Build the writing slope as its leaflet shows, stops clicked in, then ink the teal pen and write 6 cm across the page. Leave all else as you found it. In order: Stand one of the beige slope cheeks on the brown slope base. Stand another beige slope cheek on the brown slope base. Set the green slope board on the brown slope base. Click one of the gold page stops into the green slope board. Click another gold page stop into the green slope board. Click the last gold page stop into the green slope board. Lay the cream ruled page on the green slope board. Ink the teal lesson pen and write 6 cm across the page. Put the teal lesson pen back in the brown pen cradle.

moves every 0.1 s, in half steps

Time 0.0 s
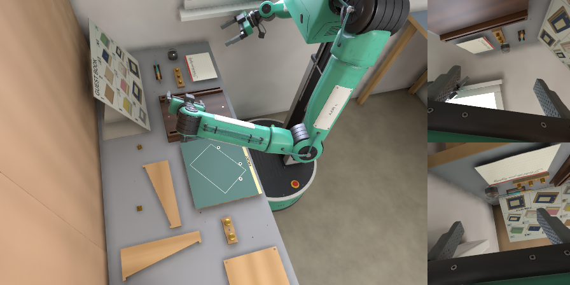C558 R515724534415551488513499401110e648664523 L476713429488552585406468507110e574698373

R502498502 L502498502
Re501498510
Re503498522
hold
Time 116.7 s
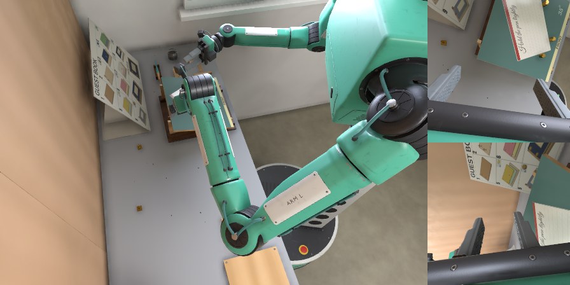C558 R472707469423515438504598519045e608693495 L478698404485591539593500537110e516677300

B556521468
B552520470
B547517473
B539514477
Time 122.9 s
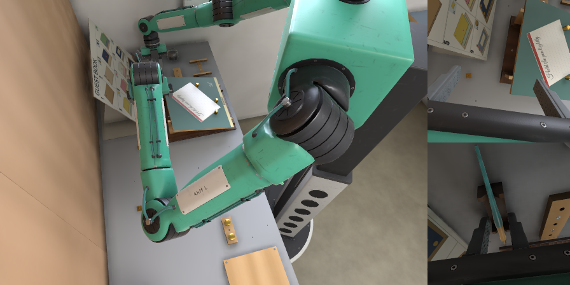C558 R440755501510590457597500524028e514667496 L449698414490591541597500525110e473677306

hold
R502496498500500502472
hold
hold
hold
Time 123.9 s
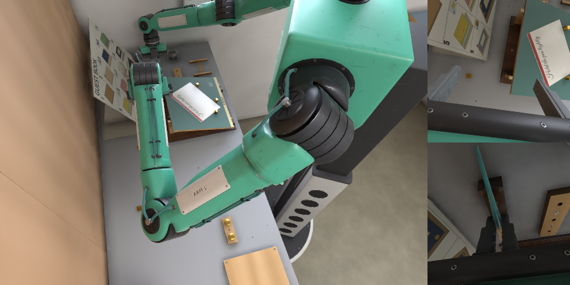C558 R439751501510590458597501524009e517668498 L449698414490591541597500525110e473677306

R504440494
R505424488e528492536
R507406482
R507398482
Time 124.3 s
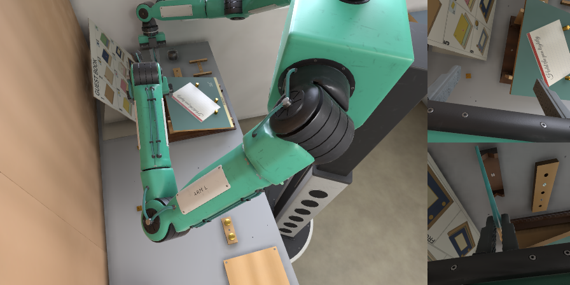C558 R440734499509590458597501524009e525667506 L449698415490591541597500525110e473677306

R507394482500500498500
R509402487508498499500
R516420497522494503500
R521448509534490504500
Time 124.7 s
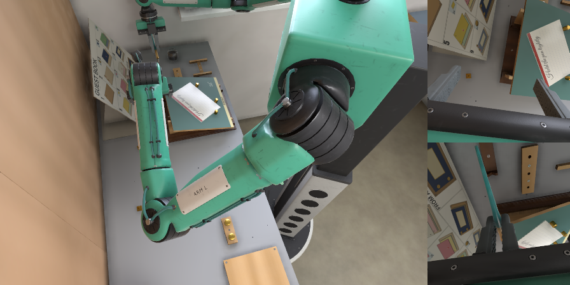C558 R443716497509595469596499526009e531664513 L449698414490591541597500525110e473677306

R521476519540486505500
R524492525547484507500
R526498528553484509500
R526498528553484509500e517484521
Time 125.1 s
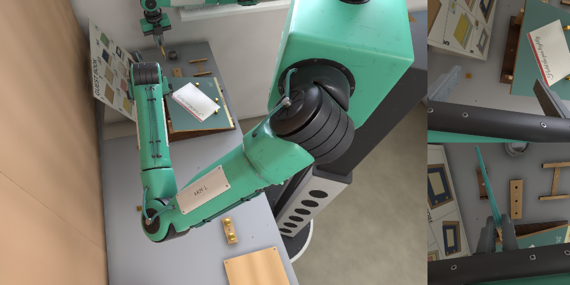C558 R448714503505600505593493535009e536661518 L449698415490591541597500525110e473677306

R524498529553484509500
R522498531553484511500
R522500529553482513500
R524500527553482515500
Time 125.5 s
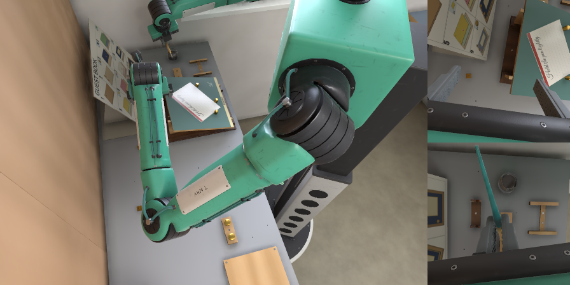C558 R452715510494590543589485543009e541658522 L449698414490591541597500525110e473677306

R524500525553484515500
R522502525549486515500
R517506521545486515500
R515518517537488512500
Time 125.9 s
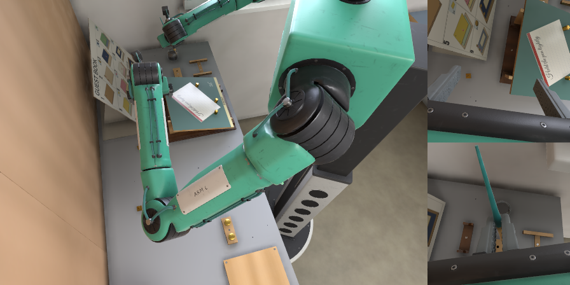C558 R456716515479568570586479546009e545659524 L449698414490591541597500525110e473677306

R513536511529490508500e504512494
R508544505518494507500
R504538502
R502524498
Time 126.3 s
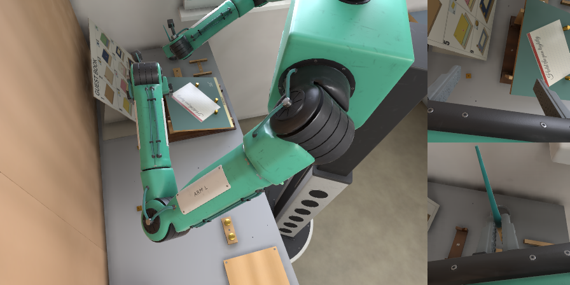C558 R457725517475559576586477546009e546662522 L449698415490591541597500525110e473677306

R502508498
R502500498
hold
hold
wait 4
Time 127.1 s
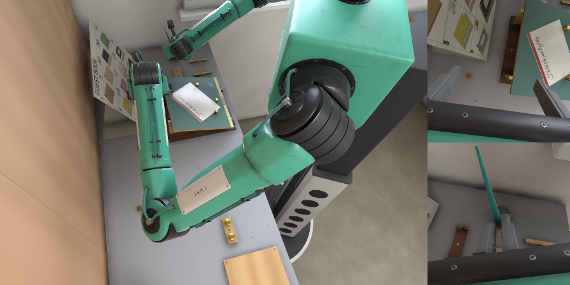C558 R457725517475560576586477546009e546663521 L449698415490591541597500525110e473677306

R493498514
R484500533
R477500546500500502500
R475500552502498502500
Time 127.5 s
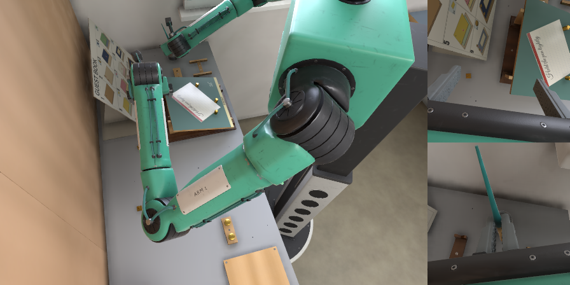C558 R454726523475560576586478546009e546662522 L449698414490591541597500525110e473677306

R473498554502498502500
R475500554502500504500e488488503
R481504545
R488510533
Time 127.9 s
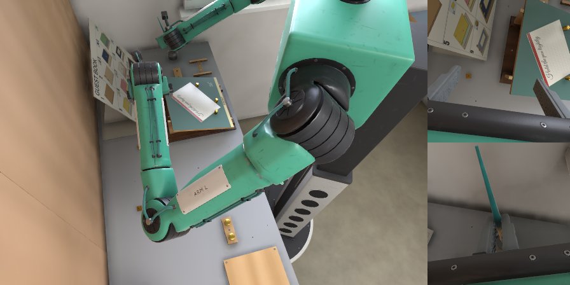C558 R449727534473558577586478546009e544660523 L449697415490591541597500525110e473677306

R497520514
R506524502
R512526495
R514526493
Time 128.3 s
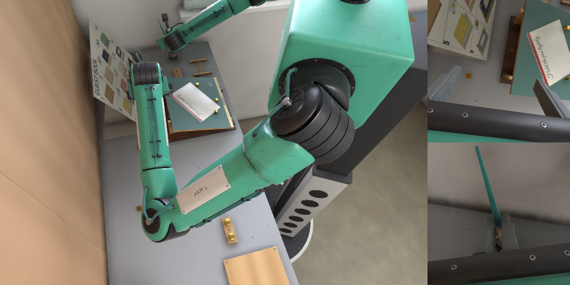C558 R449732537473558577586479546009e544661521 L449698415490591541597500525110e473677306

R512526493
R510522495
R506510496
R502500496
